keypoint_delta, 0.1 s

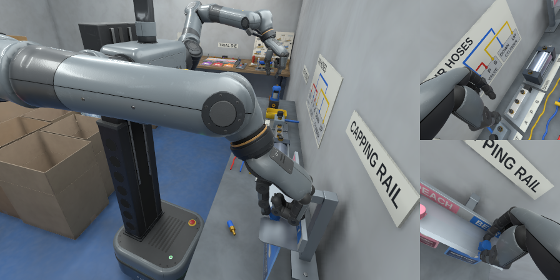R 129 300 263, -1 100 0, 91 1 -40, 7, tips 16 29 124, 25 61 125, 6 44 75, -13 40 67. L 279 217 939, -1 100 0, -75 -1 67, 13, tips 17 -26 124, 25 -67 125, 6 -44 75, -13 -40 67. Base. Camera 1358, 2 51 86, 100 -3 0

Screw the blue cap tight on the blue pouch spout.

R500501500509501500493500501t502518494i499486494m500500498r500500498 L501500499502500498496500504t500500500i500500500m500500500r500500500 B500500500
